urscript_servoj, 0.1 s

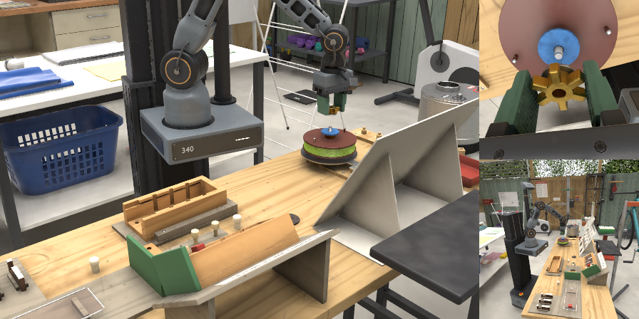R joints -50 20 110 0 50 -135, 335 321 160, 1 0 -100, 8 -100 0, 44. Torso joints 499. Base. Camera 1475 -488 630, -83 38 -41, 43 90 -2
servoj([-0.8643, 0.3474, 1.9219, -0.0058, 0.8695, -2.3531])
rq_move(135)
set_torso([0.499])
set_base([0.000, 0.000, 0.0000])

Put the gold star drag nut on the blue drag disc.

servoj([-0.8654, 0.3511, 1.9210, -0.0045, 0.8649, -2.3598])
rq_move(162)
set_base([0.000, 0.000, -0.0004])
